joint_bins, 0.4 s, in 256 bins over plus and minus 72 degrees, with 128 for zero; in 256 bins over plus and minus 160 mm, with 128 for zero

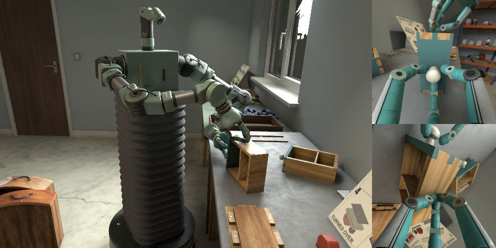R joints 73 -2 -71 70 89 -80 23, 582 188 990, 23 52 -82, 32 76 57, 0, tips 0 -1 144, 5 7 146, -5 7 146. L joints 38 55 -98 118 -43 -82 -96, 477 214 901, 98 -22 0, -18 -82 54, 32, tips 0 24 146, 21 -13 146, -21 -12 146. Torso joints 408. Base. Camera 1309 -467 1365, -84 45 -31, 47 88 1

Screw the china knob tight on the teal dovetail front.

128 128 128 128 128 128 128 67 128 128 128 128 128 128 128 128 128 116 128 145 128 123 138 202 66 128 130 129 129 127 129 127 127 128 128 128 128 128
